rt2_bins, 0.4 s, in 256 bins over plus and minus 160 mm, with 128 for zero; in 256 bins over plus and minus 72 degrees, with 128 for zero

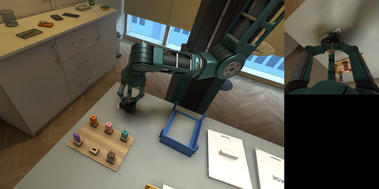R 54 -344 60, 0 -7 -100, 100 9 0, 10, tips 0 -12 151, 10 6 150, -14 8 151. Base. Camera 503 -363 505, -72 11 -68, 3 99 13

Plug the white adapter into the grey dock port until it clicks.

0 128 128 129 128 128 128 233 129 116 139 140 134 142 115 135 143 128 128 128
